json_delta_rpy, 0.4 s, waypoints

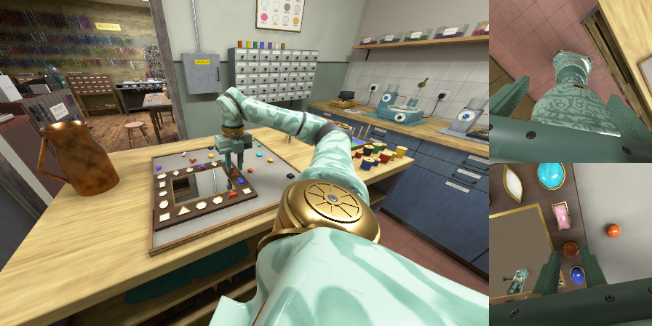R 303 -507 1116, 0 0 -100, -67 -74 0, 30. L 337 90 1392, 0 0 -100, 0 -100 0, 110. Base. Head -68 32. Camera 90 -83 1425, 33 -79 -52, -92 -38 0

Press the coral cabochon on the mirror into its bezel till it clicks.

{"right": {"position": {"x": -0.3, "y": -0.6, "z": -1.8}, "rotation": {"roll": 0.0, "pitch": -0.1, "yaw": 0.0}, "grip": 0.00}, "left": {"position": {"x": 0.0, "y": 0.1, "z": 0.0}}, "base": {"forward": 0.0, "left": -0.1, "turn_left": 0.0}, "head": {"pan": 0.1, "tilt": 0.0}}
